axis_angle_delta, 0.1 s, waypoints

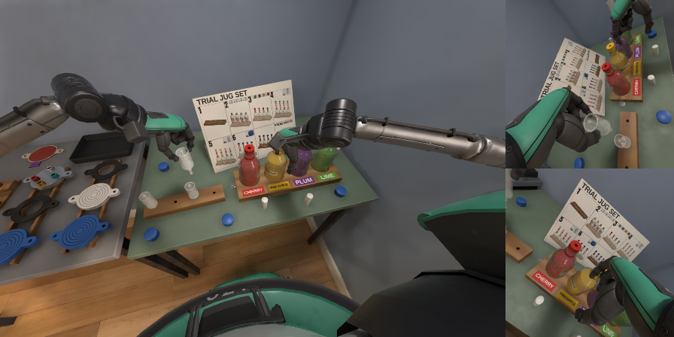R 399 -192 207, 0 0 -100, 99 11 0, 42, tips 15 7 124, 15 86 126, 6 43 74, -10 41 65, -21 39 59. L 460 82 243, 2 0 -100, -61 79 -1, 16, tips 15 -24 124, 15 -67 125, 7 -44 67, -10 -40 59, -21 -40 54. Base. Head -14 48. Camera 102 -19 573, 61 -17 -78, -24 -97 1

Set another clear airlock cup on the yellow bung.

right position: -2.7 6.7 -3.2; rotation: 0.02 0.00 1.00 10.7; gripper: 4.3; thumb: 0.0 0.0 0.0; index: 0.0 0.0 0.0; middle: 0.0 0.0 0.0; ring: 0.0 0.0 -0.1; little: 0.1 0.0 -0.1
left position: 0.6 -7.1 2.9; rotation: -0.01 -0.04 1.00 2.2; gripper: 0.1; thumb: 0.1 -1.3 -0.3; index: 0.1 1.2 -0.3; middle: 0.0 0.0 -0.4; ring: 0.0 -0.1 -0.2; little: 0.0 -0.1 -0.2
base: 0.0 0.0 0.1
head: 0.9 0.1
